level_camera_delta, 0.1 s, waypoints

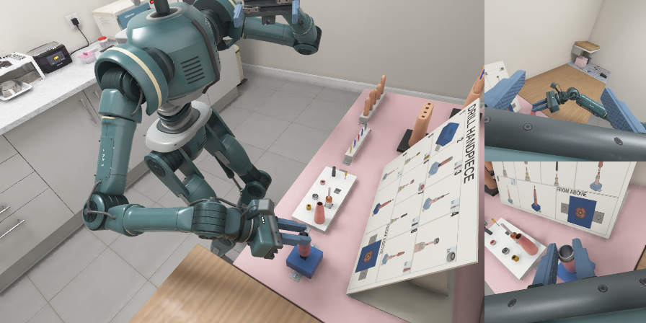R 40 552 354, 83 54 11, 13 0 -99, 22. L 17 198 652, -13 7 -99, -99 -6 13, 110. Base. Camera 1471, -11 67 74, 99 16 0

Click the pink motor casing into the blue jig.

R500504500500500500478 L500500500 B500500500
